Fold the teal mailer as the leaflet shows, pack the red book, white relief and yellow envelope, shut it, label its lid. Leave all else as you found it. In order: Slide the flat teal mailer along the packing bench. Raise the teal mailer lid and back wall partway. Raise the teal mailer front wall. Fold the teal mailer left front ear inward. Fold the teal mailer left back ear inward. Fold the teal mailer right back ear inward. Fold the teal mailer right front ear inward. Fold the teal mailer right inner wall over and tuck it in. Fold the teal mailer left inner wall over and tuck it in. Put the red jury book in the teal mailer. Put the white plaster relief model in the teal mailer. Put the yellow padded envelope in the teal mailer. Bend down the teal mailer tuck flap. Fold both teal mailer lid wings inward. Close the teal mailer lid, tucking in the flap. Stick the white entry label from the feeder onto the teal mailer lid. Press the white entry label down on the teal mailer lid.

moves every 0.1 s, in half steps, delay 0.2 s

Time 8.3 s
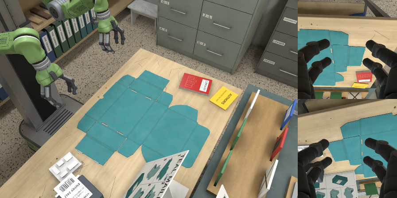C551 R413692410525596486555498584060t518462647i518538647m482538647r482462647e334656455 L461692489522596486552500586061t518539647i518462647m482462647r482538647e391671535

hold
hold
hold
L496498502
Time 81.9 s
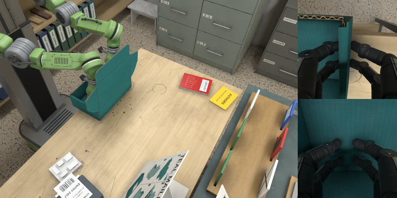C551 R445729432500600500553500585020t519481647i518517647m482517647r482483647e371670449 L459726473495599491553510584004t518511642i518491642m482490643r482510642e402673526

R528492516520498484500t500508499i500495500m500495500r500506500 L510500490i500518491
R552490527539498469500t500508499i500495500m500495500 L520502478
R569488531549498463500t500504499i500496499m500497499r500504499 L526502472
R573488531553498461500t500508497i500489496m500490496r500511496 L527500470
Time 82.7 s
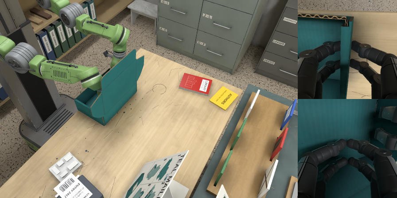C551 R467725443534581548539442571003t518490646i518509646m482510646r482491646e374671441 L468726465494599491553510584004t518511643i518491642m482490642r482510642e411670518

L498500502
Ri500502500
hold
hold
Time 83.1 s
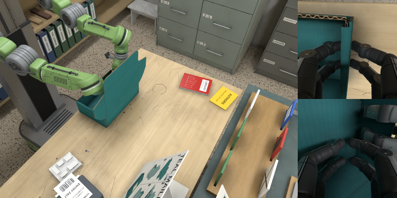C551 R470724444538576552536436568004t518489647i518510646m482511647r482489647e374672440 L468726464495600492552510585004t518511643i518491642m482490642r482510642e411669518

B502501500
Ri500502501 B509503500
Ri500503501 B518505500
B528508500
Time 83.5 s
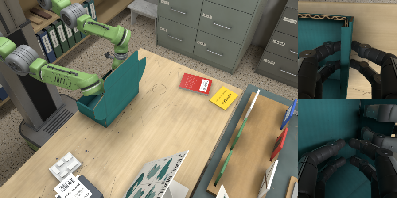C551 R470723444538576552536436567005t518489647i518510646m482511647r482489647e375672440 L469726464495600492552510585004t518511643i518491642m482490643r482510642e412670517

B537511500
B544513500
Ri500502501 B548514499
B551515499
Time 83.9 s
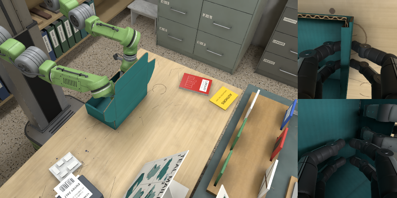C551 R485724439538576552536436567006t518489647i518511646m482511647r482489647e390672436 L484726460495600491552510585004t518511643i518491642m482490642r482510642e427669513

Ri500502501 B551515499
B549514500
B545513500
B540512500
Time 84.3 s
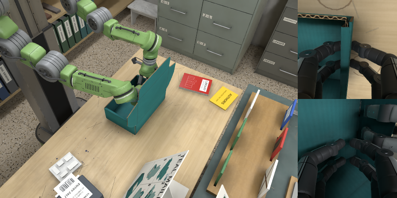C551 R507724433538576552537436567006t518489647i518511647m482511647r482489647e411672430 L505726454495599491552510585004t518511643i518491642m482490642r482510642e448669508

L496500502500500500500 B533510500
B525507500
B515504500
Ri500501500
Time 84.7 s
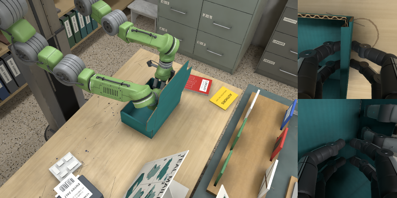C551 R522724430538576552537436567006t518489647i518512647m482511647r482489647e425672427 L520726450494599491552510584004t518511643i518491642m482490642r482510642e462669504

hold
hold
Ri500501500
hold
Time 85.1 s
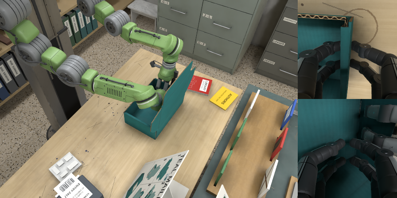C551 R522724429538576552536436567006t518489647i518511647m482511647r482489647e427672426 L521726450495599491552510585004t518511643i518491642m482490642r482510643e464670503

hold
hold
hold
Li500517492r500481490
